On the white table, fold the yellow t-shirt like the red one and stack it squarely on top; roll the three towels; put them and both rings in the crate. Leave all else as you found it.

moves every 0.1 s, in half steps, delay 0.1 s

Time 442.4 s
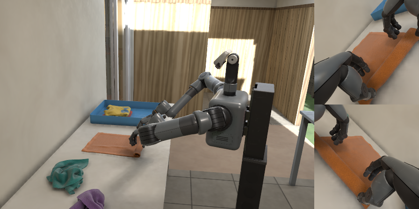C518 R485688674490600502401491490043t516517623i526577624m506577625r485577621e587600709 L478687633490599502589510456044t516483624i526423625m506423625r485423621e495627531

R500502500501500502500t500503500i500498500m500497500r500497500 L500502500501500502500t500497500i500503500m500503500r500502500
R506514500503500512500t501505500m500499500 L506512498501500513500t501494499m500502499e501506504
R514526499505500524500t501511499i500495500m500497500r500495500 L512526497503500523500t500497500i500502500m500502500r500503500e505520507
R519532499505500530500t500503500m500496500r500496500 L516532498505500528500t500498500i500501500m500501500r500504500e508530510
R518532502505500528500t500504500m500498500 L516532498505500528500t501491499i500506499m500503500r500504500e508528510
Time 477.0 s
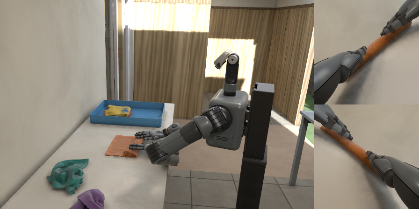C518 R489710671446584493417446490027t558603574i533640600m506653602r478644597e619663689 L484708630450584519579554470027t558397574i533359599m506347602r478356598e505649532

R471500503i501504494 L473500502501500502500
R469500504i501504494 L469500504r500499498
R468498502i500502497 L468500502r500498498
R469500504i500501498 L466500501
R467502504 L467502502r500499498
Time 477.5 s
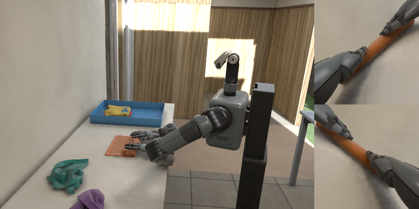C518 R481710672446584493417446490028t558603574i533642598m506653602r478644597e612663690 L476708631449584520578555470027t558397574i533359599m506347602r478357599e504647532

R498502501 L503502501r500498498
hold
L511502500r500499498
Lr500498498
hold
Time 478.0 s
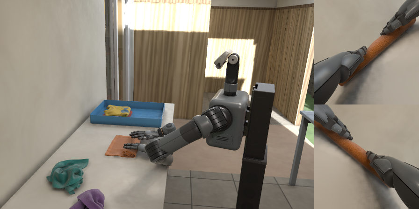C518 R481710672446584493417446490027t558603574i533641599m506653602r478644597e611663690 L475708631449584520578555470027t558397574i533359599m506347602r478356598e504647532

Lr500499498
Lr500498498
R497500497499500498500 L498502501499500498500
R495496493500498489500 L500500500496500489500r500499498
R498492494503498480500 L503494501492500480500r500498498e490482496
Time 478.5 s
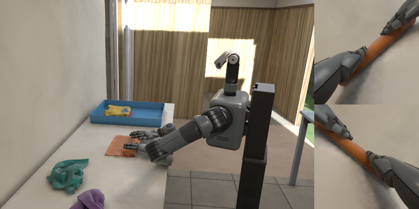C518 R481710672446584493416446490027t558603574i533641599m506653602r478644597e610662691 L475709631449584520578554470027t558397574i533359599m506347602r478356598e504647532

R505490502503500475500 L506490500490500476500
R509492507503502475500 L507490502491500478500r500499498
R509496507502502484500 L507494502495500487500r500498498
L503498501
Lr500498498
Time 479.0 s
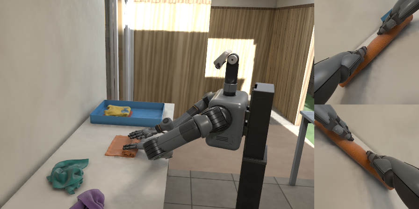C518 R482708672462593495408462489027t558603574i533641599m506653602r478644597e596634707 L477707630465593513587538467027t558397574i533359599m506347602r478357599e502644531

Lr500498497
hold
L499500498r500500499
R499502496 L499500498r500501501
hold
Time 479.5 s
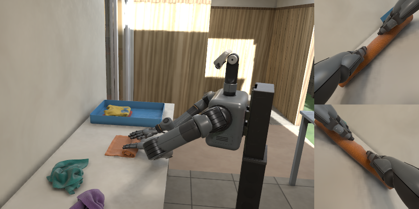C518 R482708672463593495408463489027t558603574i533641599m506653602r478644597e596634707 L477707631465593513587538467027t558397574i533359599m506347602r478354595e502644531

R496500500 L496500500r500501501
R484500502 L483502500499500498500
R474502504 L471504503
R467504504 L467504504
R467504504 L467504504e496490506
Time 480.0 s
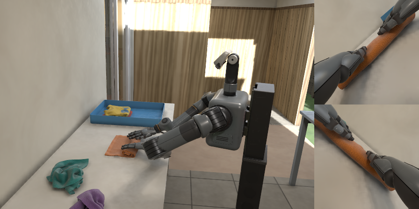C518 R479709672463593495408463489027t558603574i533641599m506653602r478644597e594635706 L474708631465593513587537467027t558397574i533359599m506347602r478356597e501643531

R469504504 L467502504e494490507
R469504504 L467502504e496494506
R467504502 L469504504e498498505
R465502505 L467504502e498496505
R467504504 L467504504e498496507
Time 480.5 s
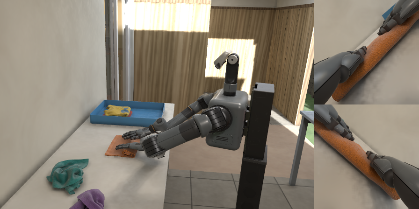C518 R470710673463593495408463489027t558603574i533641599m506653602r478644597e587637703 L465709632466593513587537467027t558397574i533359599m506347602r478356597e500642532

R467504504 L467504504
R467502504 L467504504
R469502504 L467504504
R469504504 L467502504
R467504504 L468504502
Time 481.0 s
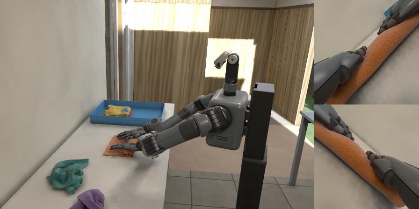C518 R461711674463593495408463489027t558603574i533641599m506653602r478644597e580640700 L456710633466593513587537467027t558397574i533359599m506347602r478356597e500641534

R467504504 L468504502
R467504504 L467506502e496494512
R467504504 L467506504
R472504505t499501500 L472504505
R484504502 L484502502
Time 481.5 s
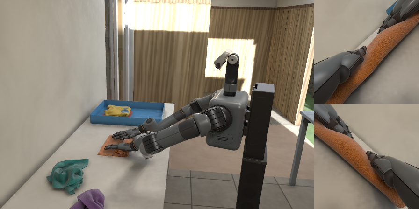C518 R453712675463593495408463488027t558603574i533641599m506653602r478644597e573643695 L448711634465593513587537467028t558397574i533359599m506347602r478356597e500640537

hold
Rt499500500
Rt497501500i500501498
Rt498501500i500502497 L497504499t499500500
R498498501t497501500 L497500499t498499500
R500484500500500496500t499500500 L502486499499500498500t497499500
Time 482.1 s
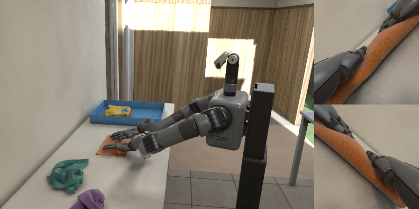C518 R451712675463593495408463489026t558603574i533640600m506653602r478644597e571643693 L446711634465593513587537467028t558397574i533359599m506347602r478356597e500640538

R501470497500500494500t499500500 L504472499498500494500t497499500
R504464499500500494500 L504466500498500494500t497499500
R506464498500500494500t501500500 L505464502498500494500t501500500
R506464500502500495500 L504462500498500494500t503501500i500499498
R507462497502500495500 L508460499496500495500e489470494
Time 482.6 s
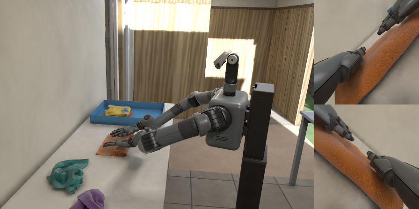C518 R451705675467594495406467489026t557604574i533640600m506653602r478644597e568631698 L446704634469594512588533466027t555396574i533359598m506347602r478356597e498637536

R515454494504498494500 L516454498494502496500i500498497e487464494
R524442495506498493500t501500500 L525446499492502497500i500497497e488462492
R530440495506498493500 L530442499491502495500
R530440495506498493500t501499500 L530440499491502495500i500497497
R528442495506496493500t499500500e502406495 L527440498492502497500i500498497
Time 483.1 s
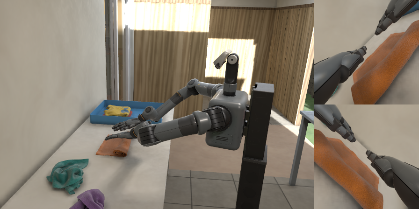C518 R456692675472596499405472486027t560603574i533640600m506653602r478644597e567609701 L452691634473596507589527464028t558397574i533358597m506347602r478356597e495628533

R525450497507498495500e503420492 L525448499492502497500
R514472497e502454493 L514472499
R506492498 L504492500i500499498
Li500499498
L498500501i500498497
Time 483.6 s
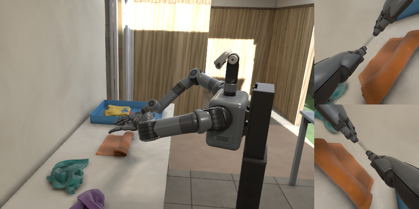C518 R462682674475597503404476484027t559603574i533640600m506653602r478644597e568594700 L457681633475597503589524461028t558397574i533358598m506347602r478356597e494622532

Rt499500500 Li500498497
hold
L503498501
hold
R499500498
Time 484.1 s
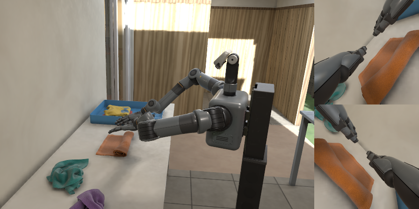C518 R462682674475597503404476484027t557603574i533640600m506653602r478644597e568594700 L457681633475597503589524461027t558397574i533360600m506347602r478356597e494622532

hold
R502498499
hold
Lt506503502i500500499m500501501
Lt521523515i499509509m500508508r500503504
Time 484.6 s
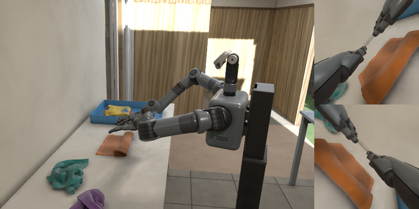C518 R462682674475597503404476484027t557603574i533640600m506653602r478644597e568593700 L457681633475597503589524461027t558397574i533360600m506347602r478356597e494622532

Lt519553533i498518515m500521516r501513513
Lt493579545i497527519m500532518r503523518
Lt448590536i498520513m500533514r503529518
Lt442566517i498516508m500524507r502517510
Lt462536502m500513503r501515506
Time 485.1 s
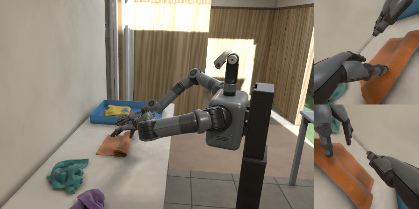C518 R462682674475597503404476484027t557603574i533640600m506653602r478644597e568593700 L457681633475597503589524461075t561475621i530386620m506380622r481379615e494622532

Lt487516496r501508503
Lt493507498
Lt494503499
Rt508495503i500499500m500499501
Rt522473517i499490510m500490509r500496505
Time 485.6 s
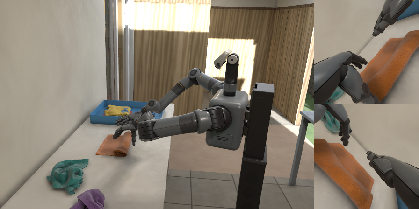C518 R462682674475597503404476484027t557603574i533640600m506653602r478644597e568593700 L457681633475597503589524461096t519513622i529393623m506393624r482393621e494622532

Rt518444535i498480517m500474518r502485513
Rt488419545i497471519m500469518r502479517
Rt443410533m500470513r503475516
Rt446437515i499487506m500481506r502482510
Rt462466500m500487502r502484507
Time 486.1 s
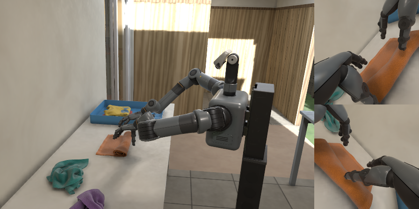C518 R462682674475597503404476484077t557522622i530611622m506620622r480623614e568593700 L457681633475597503589524461096t517513622i529393623m506393624r482393621e494622532

Rt485487497
Rt493495498m500497500
hold
R500500500t498503501i500495501m500498500r500498500 Lt500498500i499505501m500502500r500502500
R497514499500496506500t499507502i499493501m500494500r500495500 L502512499501496508500t500495501i499507501m500505500r500505500
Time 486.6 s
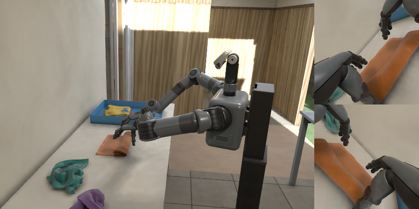C518 R462682674475597503404476484096t518487622i529606623m506607624r482607621e568593700 L457681633475597503589524461096t517513622i529393623m506393624r482393621e494622532

R493528498502492516500t500507501i499493501m500493500r501494500 L502528499502492516500t500493502i499507501m500507500r501506500
R490538502503490523500t500510500i499493500m500489500r501490500 L504540499503492523500t500488501i499507500m500511500r501510500
R490538506501492523500t500505500i499494500m500493500r501488500 L504538499501492523500t500489501i499507500m500512500r501511500e507528519
R497536508502496516500t500505500i499494500m500495500r500495500 L504534499500494515500i499506500m500505500r500504500e507524517
R501530504t500505500i499495500m500495500r500495500 L502528499i499505500m500505500r500504500e504516511
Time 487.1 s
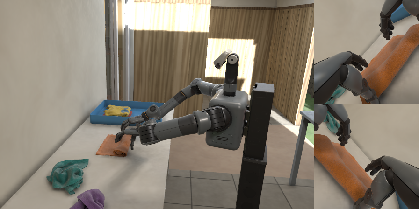C518 R460688673464593502409465478082t517498624i528596625m506597624r483598621e574614704 L457687633463593502587535466084t517504624i528404624m506403624r483403621e495628535

R501524497m500495500r500496500 L503526497i500503500m500501500r500504500e504514505
R501524497i500497500m500499500r501493500 L502524499t500495501i499509501m500506500r501508500e503510503
R502518499t500514500i499491500m500496500 L500518500t500499499i500505500m500503500r500502500e502508506
R500510500t500504500i500495500m500496500 L500508500501500502500t500496499i500505500m500505500r500504500e501504502
R498504501499500503500t500504500i499495500m500495500r500495500 L497508499501500504500t500493499i500503500m500505500r500504500
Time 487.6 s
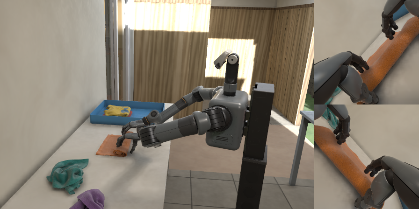C518 R460696674459591502411461477066t517506624i527587625m506591624r484587621e577624704 L457694633459591502586539468066t516496624i527415625m506411624r484412621e496632537

R497504499500500504500t500502500i500496500m500494500 L497508499500500506500t501495500i500504500m500505500r501506500
R500504500500500506500t500504500i499495500r500495500 L497508499500500506500t501494500i500505500m500505500r500505500
R500504500500500506500t500504500i500495500m500494500r500495500 L497506499500500506500t501495500i500505500m500505500r500505500
R498504501500500506500t500504500i500495500m500495500r500495500 L497508499500500506500t501495500i500505500m500505500r500505500
R496504501500500506500t500505500i500495500m500494500r500495500 L498508501500500506500t500494500i500505500m500506500r500505500
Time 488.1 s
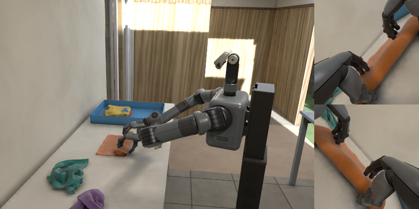C518 R460696674455589502413457477051t517513624i526579625m506583624r484581621e579630704 L457694633455590502584543468052t516488623i527421625m506418625r484419621e497633538

R500506500501498508500i500495500m500495500r500495500 L498508501501500508500i500505500m500505500r500505500
R500506500501500508500t500505500i500495500m500494500r500495500 L498508501500500511500t500495501i500505500m500506500r500505500
R499506498500500511500t500505500i500495500m500494500r500495500 L499508498500500511500t501492501i500505500m500505500r500506500
R497506497501498513500t500504500i500495500m500494500r500495500 L499508498501500513500t501496500i500505500m500506500r501506500
R498504494501498514500t500509500i500495500m500495500r500495500 L497508499501500514500t501496500i499505500m500505500r501506500
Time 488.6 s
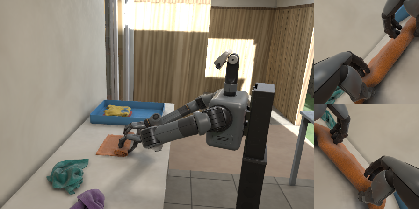C518 R459697674448586502416450477036t517521623i526572625m506574624r485573621e584640701 L457695633449586503581549468036t516479624i526427625m506427625r485427621e497634539

R502506499501500514500t500503500i500495500m500495500r500495500 L498508501500500515500t500497500i499506500m500505500r501506500
R505508507500502511500t500503500i500495500m500495500r500495500 L499508498500498511500i499506500m500505500r500505500
R502504506t500503500m500495500 Lt500498501m500505500
R502498495500500494500t501511497i499493498m500497499r500495500 L506502498500500494500t500498500i500504499m500502499r500503499
R509494490499498486500t502524492i499485495m500494497r500495500 L514500497498500484500t501485496i499511497m500506498r501506499e496488489
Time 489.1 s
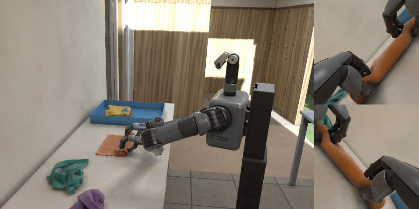C518 R459697674440580503422442476022t517528623i525567625m506566625r486566621e591657693 L457696633440580503576558469023t517473623i525434625m506433625r486435622e498637540

R519494494498500479500t503527490i499483495m500492497 L521498494497500477500t503475491i499517495m500509497r501506500e494484485
R526496496498500473500t503520493i499487496m500494498 L525496492499500475500t502482494i499512496m500507498e493484483
R529494502499502470500t502517494r500497499 L528494493500500472500t501494498i499507498m500504499r500503500
R528496500499502470500t502514495i499490497m500495499 L528496493499500470500t501497500i499506499m500502500r500503500
R530498499499500470500t502509498i499493499m500496500r500496500 L528498495497500471500t500499500i500505499
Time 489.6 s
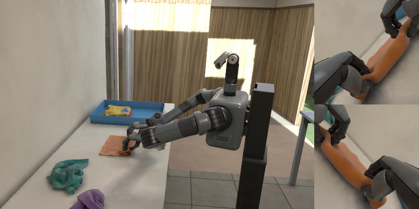C518 R465696672457590502412458477013t516534622i525563624m506564624r486562621e582626706 L463695632457590503585542468009t517463621i525439624m506438624r486441621e497633537

R529498497499500470500t501501500i500498500m500499500 L528496495497500471500t500499500r500502500
R524498495497500471500t501501500m500499500 L522496496497500471500t500499500i500504499r500503499
R512498493496500469500t500503499i500497499r500497499 L509498494496500469500t500500501m500501500
R504498494498502467500 L501498497498502468500t500501500i500503499
R501496497499502466500 L497498499497502467500i500502500r500501500e495480493
